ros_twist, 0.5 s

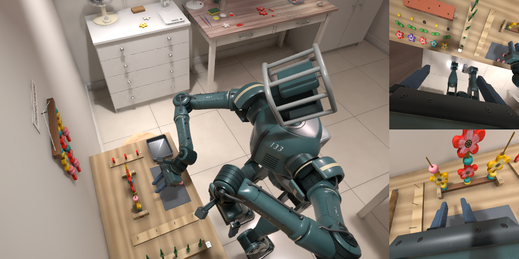R 542 -118 96, 71 -1 -70, -2 -100 -1, 31. L 416 206 368, 0 0 -100, 0 -100 0, 110. Base. Camera 633 484 1165, -27 -59 -76, -91 40 0

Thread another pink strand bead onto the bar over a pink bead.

right_twist: {linear: {x: -0.126, y: -0.075, z: -0.084}, angular: {x: 0.00, y: 0.00, z: 0.00}}
right_gripper: {position: 0.031}
left_twist: {linear: {x: 0.000, y: 0.000, z: 0.000}, angular: {x: 0.00, y: 0.00, z: 0.00}}
left_gripper: {position: 0.110}
cmd_vel: {linear: {x: 0.000, y: 0.000}, angular: {z: 0.000}}
